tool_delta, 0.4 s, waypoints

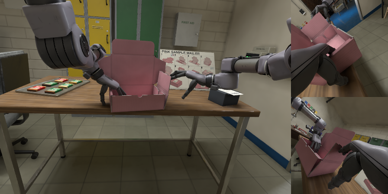R 168 191 713, -63 71 31, -60 -70 40, 96, tips 15 -10 124, 26 102 125, 5 104 125, -16 104 122, -39 99 105. L -145 282 686, 3 100 0, -98 3 -17, 69, tips 15 -9 124, 24 -86 125, 5 -99 125, -14 -86 121, -36 -86 109. Base. Camera 1097, 2 33 94, 100 -6 0

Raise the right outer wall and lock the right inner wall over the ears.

R554514520490485514500t500500500i500503499m500500500r500500500l500502499 L509502514498501500498t503499501i499505500m500496501r500500500l500500500 B500500500
